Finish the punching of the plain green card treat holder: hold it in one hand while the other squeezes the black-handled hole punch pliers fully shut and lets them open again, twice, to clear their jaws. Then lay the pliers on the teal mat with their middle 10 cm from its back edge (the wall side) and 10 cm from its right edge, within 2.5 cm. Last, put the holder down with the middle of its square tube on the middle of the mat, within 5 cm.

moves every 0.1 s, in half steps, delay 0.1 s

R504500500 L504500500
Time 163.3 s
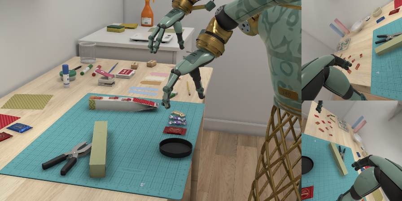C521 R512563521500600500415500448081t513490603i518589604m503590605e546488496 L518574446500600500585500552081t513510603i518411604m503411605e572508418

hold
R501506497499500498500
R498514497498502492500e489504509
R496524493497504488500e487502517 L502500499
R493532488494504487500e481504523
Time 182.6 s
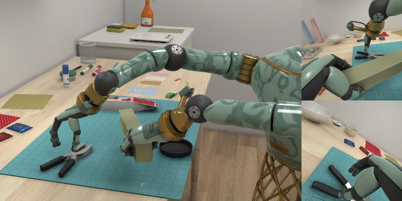C521 R445615464490598480411500545050t513508605i517571606m503571606e516564496 L494603439488582556598500520034t513486604i517439605m503439605e574565396

R507518503
R508518502
R508520502
R507526503
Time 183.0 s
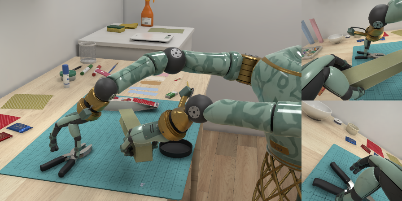C521 R445619464490598480411500545061t513503605i517576606m503576605e515566496 L494603439488582556598500520034t513486604i517439605m503439605e574565396

R506526501 Lt499493499
R507520500
R510514501
hold
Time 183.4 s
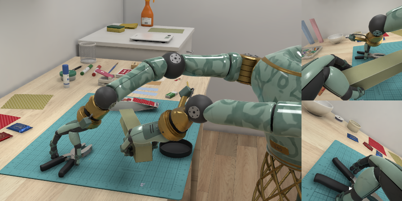C521 R445625464490598480411500545061t513502605i517576606m503576605e515569495 L494603439488582556598500520034t513486604i517439605m503439605e574565396

hold
hold
Rt500504500i500497500m500495500
Rt500511499i500490499m500488500
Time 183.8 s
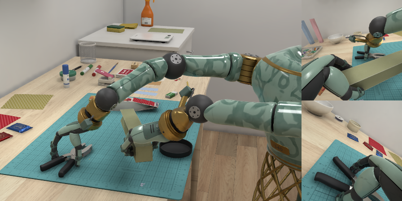C521 R445625464490598480411499545061t513502605i517576606m504577605e515569495 L494603439488582556598500520034t513486604i517439605m503439605e574565396

hold
Rt500511500i500490500m499488501
Rt500498500i500501500m499488500
Rm499488500
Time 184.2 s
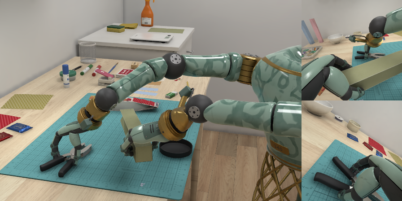C521 R445625464489598481411499545046t512510605i518569606m504568605e515569495 L494603439488582556598500520034t513486604i517439605m503439605e574565396

Rt501505500i500497500m500501500
Rt501512499i500494499m500502499
R507504500t501516498i500492499m500502499
Rt500513499
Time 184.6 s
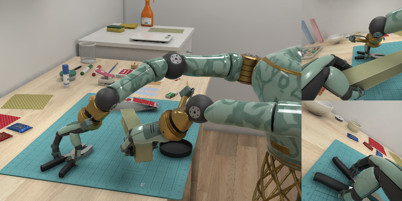C521 R445625464490598481411499545046t513509604i518569605m503566605e515569495 L494603439488582556598500520034t513486604i517439605m503439605e574565396

Rt500513499i500492500m500498500
Rt500512499
hold
Rt500514498i500490499m500497500
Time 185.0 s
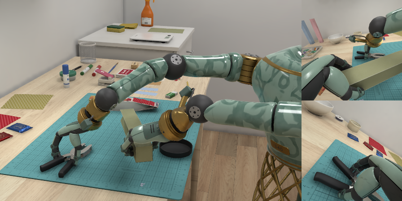C521 R445625464490598480411500545045t513510604i518569605m503567605e515569495 L494603439488582556598500520034t513486604i517439605m503439605e574565396

R506500501t501516498i499489499m500496500
R506496501
R508490502
R508482502
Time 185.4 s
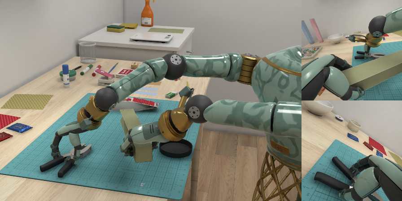C521 R445625464490598480411500545044t512511604i517568605m503566605e515569495 L494603439489582556598500520034t513486604i517439605m503439605e574565396

R508474502498500501500
R508472502
R508480502
hold
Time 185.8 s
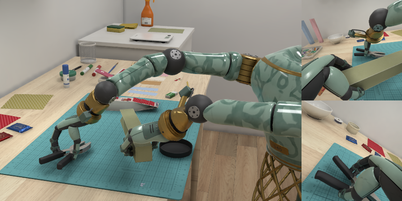C521 R445620464490597480411500545044t513511604i517569605m503566605e515566496 L494603439488582556598500520034t513486604i517439605m503439605e574565396

hold
R508496502
R508486502t501524495i500483497m501493498
R509476504503500501500t502533490i500477495m501490497
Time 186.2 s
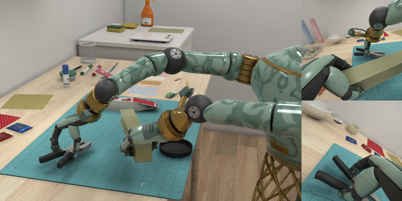C521 R445619464490597480411500545043t512511604i517568605m503566605e515566496 L494603439489582556598500520034t513486604i517439605m503439605e574565396

R508470502m501490497
R508470502t503533489i499476494m500487497
R508474502m500486497
R508484502
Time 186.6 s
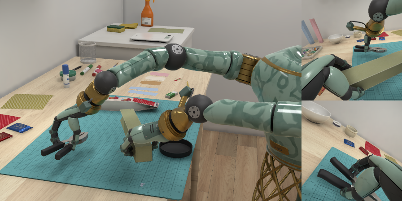C521 R445614464490598481411500545037t511516604i518565605m503565605e516563496 L494603439488582556598500520034t513486604i517439605m503439605e574565396

R508490502t505533489
hold
hold
hold
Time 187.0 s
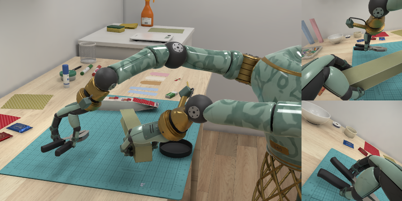C521 R445612464490598481411500545037t512515604i518565605m503563605e516562496 L494603439488582556598500520034t513486604i517439605m503439605e574565396

Rt504527492i499482496m501491497
Rt503521495i499486497m501493498
Rt502517496i499488498m501494498
Rt501515498i499490499m500495499
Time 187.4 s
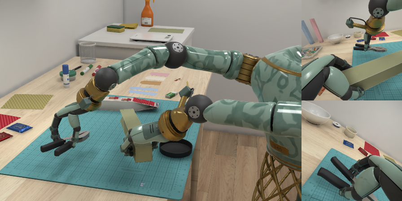C521 R445612464490598481411500545037t513514605i518565605m504564605e516562496 L494603439488582556598500520034t513486604i517439605m503439605e574565396

Rt501513498i499491499m500496499
Rt501512498i500492499m500496499
Rt501513498i500492499m501497499
Rt501512498i500492499
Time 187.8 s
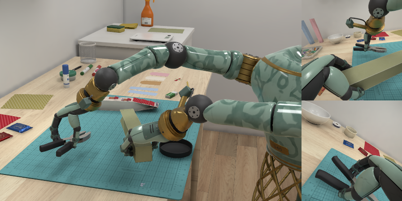C521 R445612464490598481411500545042t512511605i517567606m503564605e516562496 L494603439488582556598500520034t513486604i517439605m503439605e574565396

Rt501512499i499492499
Rt501511499i499492499m500497499
hold
Ri500493499
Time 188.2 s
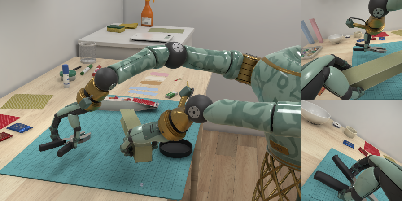C521 R445612464490598481411500545044t512510605i517567606m504565605e516562496 L494603439488582556598500520034t513486604i517439605m503439605e574565396

Rt501511499
hold
Rt501510499i499493499m500498499
hold
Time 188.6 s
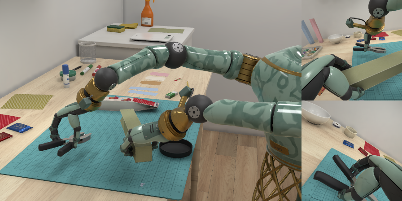C521 R445612464490598481411500545044t512510605i518568605m504565605e516562496 L494603439488582556598500520034t513486604i517439605m503439605e574565396

Rt501509499
Ri500493500
hold
Ri500494500
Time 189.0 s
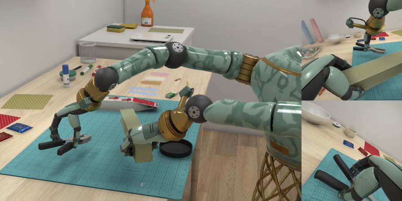C521 R445612464490598481411500545045t512510605i517568605m503566605e516562496 L494603439488582556598500520034t513486604i517439605m503439605e574565396

Rm500498500
Rt501511499i500492499m501497500
Rt501521497i500485498m501493499
Rt503533492i500478496m501489498
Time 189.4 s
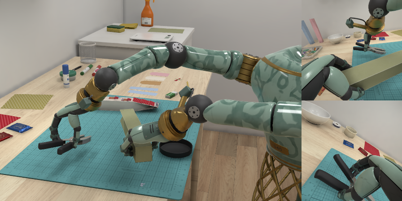C521 R445612464490598481411500545044t512510605i517568606m504566605e516562496 L494603439488582556598500520034t513486604i517439605m503439605e574565396

Rt503538488i499474494m500488497
Rm500488497
Rt503534488i499476493m500487496
hold
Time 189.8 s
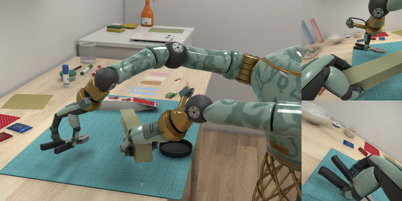C521 R445612464490598481411500545036t512515604i517565606m504564605e516562496 L494603439488582556598500520034t513486604i517439605m503439605e574565396

Rt503531489i499478494m500488496
Rt503524493i499483496m500491497
Rt502518496i499487497m500493498
Rt502515497i500489498m501495499
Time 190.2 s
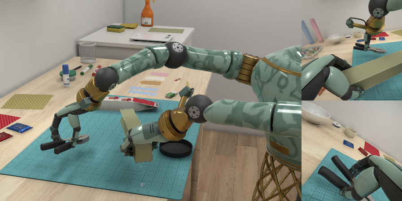C521 R445612464490598481411500545037t512515604i517565605m503563605e516562496 L494603439488582556598500520034t513486604i517439605m503439605e574565396

Rt501512498i500491499m501496499
Rt501511498i500492499m501497499
Rt500511498i499493499m500497499
Rt501511499i499493499m500497500
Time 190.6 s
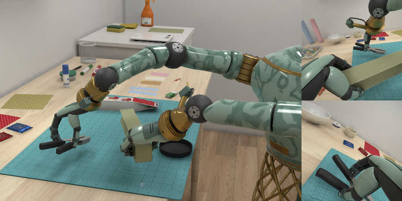C521 R445612464490598481411500545041t512511605i518566606m504564605e516562496 L494603439488582556598500520034t513486604i517439605m503439605e574565396

Rt501510499m500497499
Ri500493499
Rt501510499m500497499
hold
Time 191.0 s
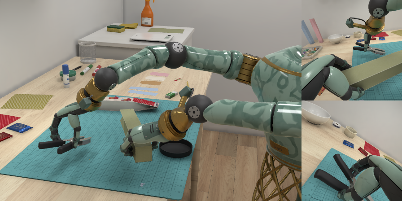C521 R445612464490598481411500545044t513510605i517568605m504565605e516562496 L494603439488582556598500520034t513486604i517439605m503439605e574565396

hold
R509490523499508503500t500512499
R512482547498516504500t501515498i500490499m500496499
R516474565498522504500e500478549
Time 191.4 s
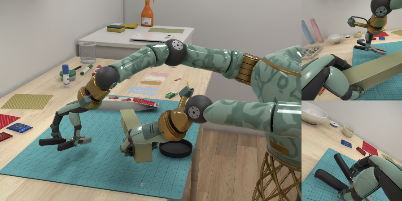C521 R445611467488597481413499549044t512510605i517568605m504565605e516560498 L494603439488582557598500520034t513486604i517439605m503439605e574565396

R518470578498526504500
R518466590496530505500
R520464598497534507500
R520468601497536507500
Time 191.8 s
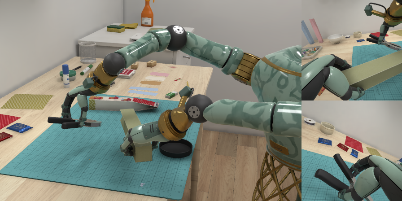C521 R448604485480596481425498566043t512510604i518568605m504565605e517553512 L494603439489582556598500520034t513486604i517439605m503439605e574565396

R518472602497536507500
R519476603499536506500e515502554
R519480603499536506500
R517486604497538507500
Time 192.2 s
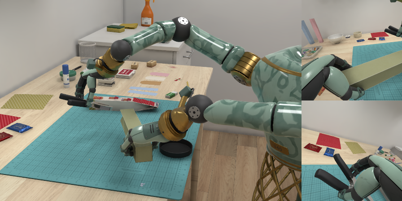C521 R451599508471594485445497584043t512510604i518568605m504565605e522550527 L494603439488582557598500520034t513486604i517439605m503439605e574565396

R518492606497538507500
R520496605499538506500
R518496606499538506500
R518498606497538507500
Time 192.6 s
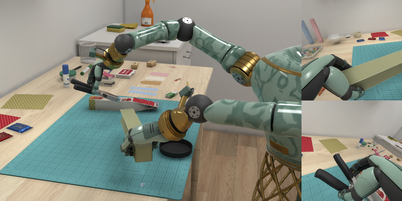C521 R454597531463592491471498596043t512510604i518568605m504565605e527552538 L494603439488582556598500520034t513486604i517439605m503439605e574565396

R518500606497538507500
R518502606497538507500e507528524
R518504606497538507500
R520506605499538506500
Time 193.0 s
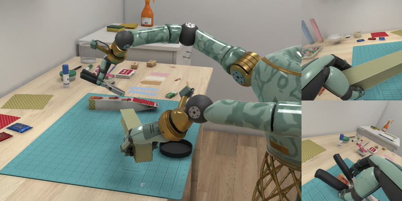C521 R456598554457590499499501600043t512510604i518568605m504565605e530557546 L494603439488582557598500520034t513486604i517439605m503439605e574565396

R520506601499536506500
R516504584499530506500
R514502564499524506500
R512498535
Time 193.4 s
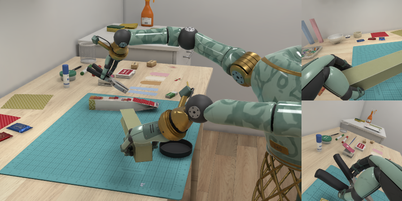C521 R459600574454589507523504597043t512510604i518568605m504565605e531561548 L494603439488582556598500520034t513486604i517439605m503439605e574565396

R509496511503504501500
hold
hold
R507510496498500501500
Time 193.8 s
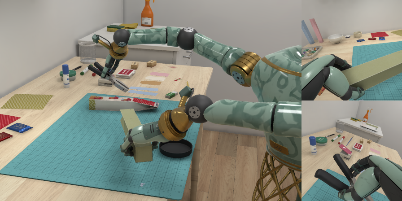C521 R459600578454588510527504596043t512510604i518568605m504565605e530561548 L494603439488582556598500520034t513486604i517439605m503439605e574565396

R507524493
R509536495
R509542499
R507538500
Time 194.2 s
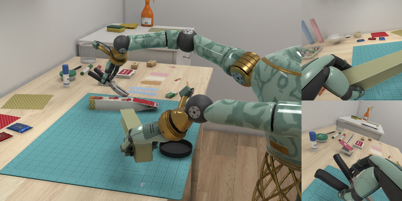C521 R459607577454588509527504596043t512510604i518568605m504565605e530563548 L494603439488582556598500520034t513486604i517439605m503439605e574565396

R506532499
R501526497
R496524500
R494522501
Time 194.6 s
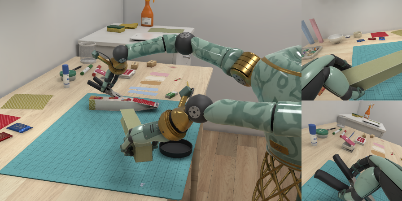C521 R458614577454588509527504596043t512510604i518568605m504565605e529565547 L494603439488582556598500520034t513486604i517439605m503439605e574565396

R494524499
R496522498
R499520498
R502518496
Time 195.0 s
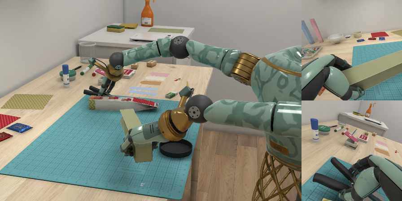C521 R455620577454588509527504596043t512510604i518567605m503564605e524567542 L494603439488582556598500520034t513486604i517439605m503439605e574565396

R504516495
R505510497
R506504499
hold
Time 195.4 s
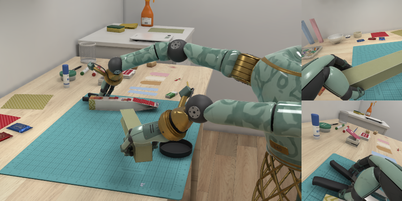C521 R454624577454588509527504596043t512511604i518567605m503564605e523569540 L494603439488582556598500520034t513486604i517439605m503439605e574565396

R508498498
hold
hold
R509496495
R506496491
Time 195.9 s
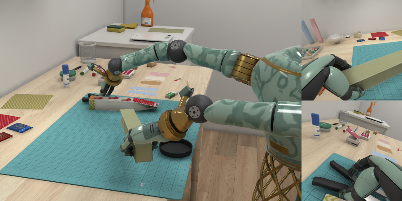C521 R454624577454588509527504596043t512511604i518567605m503564605e522570540 L494603439488582556598500520034t513486604i517439605m503439605e574565396

R505496490
R506496491
hold
hold
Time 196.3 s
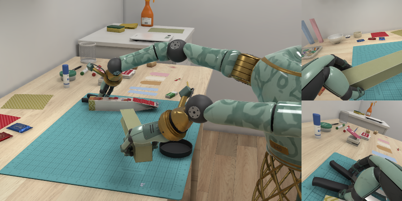C521 R454624576454588509527504596043t512511604i518567605m503565605e522569539 L494603439488582556598500520034t513486604i517439605m503439605e574565396

hold
hold
R508496498
R509496495
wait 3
